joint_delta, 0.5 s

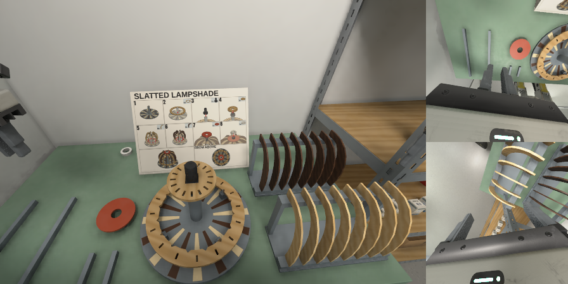R joints 137 85 -118 113 -79 105 -105, 340 -400 271, 0 0 -100, 72 70 0, 110. L joints 133 78 -119 102 -79 102 22, 379 420 272, 0 0 -100, -2 -100 0, 18. Torso joints 420. Base. Head 2 38. Camera 126 4 505, 78 3 -62, 4 -100 0

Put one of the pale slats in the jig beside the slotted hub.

R465410537597569439486415 B500500500
